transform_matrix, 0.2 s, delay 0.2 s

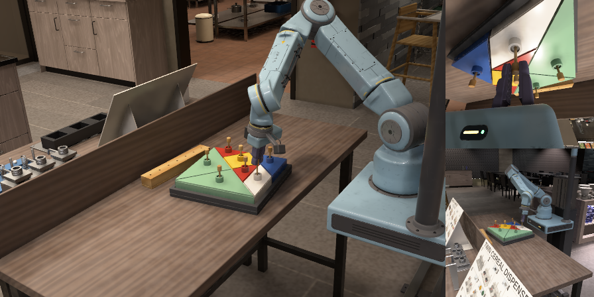R 406 202 916, 17 -2 -99, 18 98 1, 11. Base. Camera -274 1289 1530, 54 -74 -41, -82 -57 -4
matrix: -0.970 0.180 0.165 0.406 0.179 0.984 -0.021 0.202 -0.166 0.010 -0.986 0.916; gripper: 0.011
base: 0.000 0.000 0.000

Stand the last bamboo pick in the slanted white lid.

matrix: -0.970 0.179 0.166 0.407 0.178 0.984 -0.021 0.202 -0.167 0.009 -0.986 0.906; gripper: 0.000
